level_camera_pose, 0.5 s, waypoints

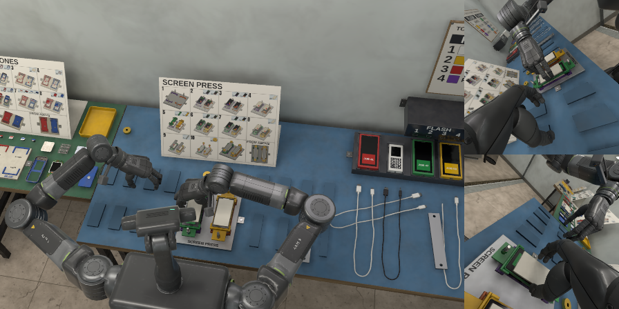R -221 1575 898, 0 100 9, -99 -2 17, 52, tips 15 12 124, 23 79 125, 6 79 125, -10 41 58, -22 41 52. L -382 1534 960, 0 100 0, -100 0 1, 60, tips 15 -9 125, 24 -84 125, 7 -84 125, -9 -40 66, -21 -39 59. Base. Camera 1635, -5 82 57, 100 6 0
R445894475500600509401498517052t500500500i500500500m500500500r500500500l500500500 L405884490500600500400500501060t500500500i500500500m500500500r500500500l500500500 B500500500

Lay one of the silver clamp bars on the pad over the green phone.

R445884474500600509401498517057t500498500i500503500m500503500r500499506l500499505 L405883490500600500400500501060
